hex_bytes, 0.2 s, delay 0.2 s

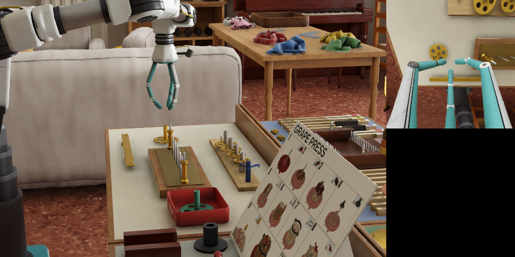R -96 475 2063, 0 100 -1, -36 -1 -93, 25, tips 0 -19 199, 17 10 200, -17 10 199. Camera 616, 0 26 97, 100 2 0

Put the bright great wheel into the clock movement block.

7E27CD90D800800800DA5800800800800800800800800800
